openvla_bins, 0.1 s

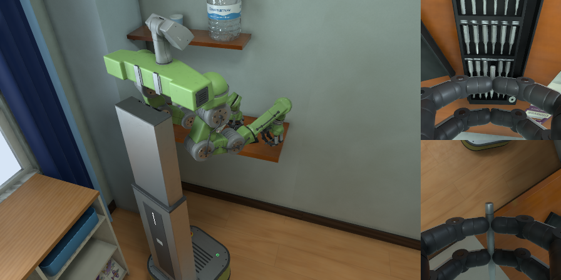R 314 11 1637, -12 69 71, -62 -61 49, 1, tips 18 -9 129, 18 8 130, -18 9 129, -18 -8 130. L 162 -97 1995, 10 53 84, -99 -6 15, 0, tips 18 8 131, 18 -6 131, -18 -6 130, -18 6 130. Base. Camera 2093, -4 -79 -61

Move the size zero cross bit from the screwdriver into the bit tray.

136 134 119 125 131 128 0 128 128 128 128 128 128 128 128 128 128 128 128 128 128 128 128 128 128 0 128 128 128 128 128 128 128 128 128 128 128 128 128 128 128
